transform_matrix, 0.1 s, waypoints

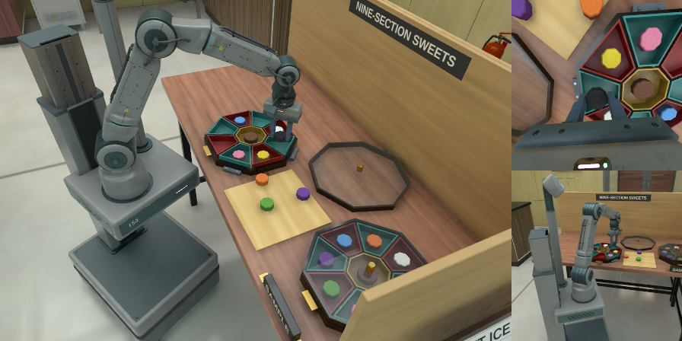R 385 391 75, 1 1 -100, -93 -36 -1, 39. Base. Camera 914 -368 790, -46 56 -69, 75 66 3
matrix: 0.357 -0.934 0.006 0.385 -0.934 -0.357 0.006 0.391 -0.003 -0.007 -1.000 0.075; gripper: 0.039
base: 0.000 0.000 0.000

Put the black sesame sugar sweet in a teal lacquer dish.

matrix: 0.340 -0.940 -0.003 0.381 -0.940 -0.340 0.010 0.394 -0.010 -0.001 -1.000 0.072; gripper: 0.038
